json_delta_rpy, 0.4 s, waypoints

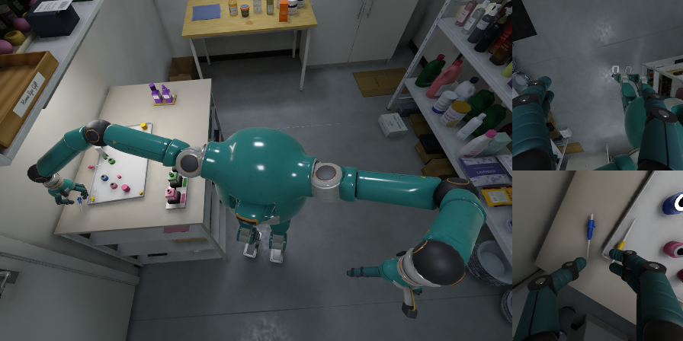R 192 -815 924, 1 -12 -99, -81 59 -8, 33, tips 0 -25 145, 12 24 147, -12 25 147. L 308 388 1193, 0 0 -100, 0 -100 0, 126, tips 0 75 145, 12 -74 147, -12 -74 147. Base. Camera 448 125 1874, -50 -16 -85, -22 97 -5

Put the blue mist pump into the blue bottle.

{"right": {"position": {"x": -21.0, "y": -53.3, "z": -19.1}, "rotation": {"roll": -1.1, "pitch": -1.6, "yaw": -10.8}, "thumb": {"thumb_x": 0.0, "thumb_y": -0.1, "thumb_z": 0.0}, "index": {"index_x": 0.0, "index_y": 0.1, "index_z": -0.1}, "middle": {"middle_x": 0.0, "middle_y": 0.9, "middle_z": -0.1}}, "left": {"position": {"x": 0.1, "y": -0.1, "z": 0.3}, "rotation": {"roll": 0.1, "pitch": 0.0, "yaw": 0.0}}, "base": {"forward": 0.1, "left": 0.0, "turn_left": 0.0}}
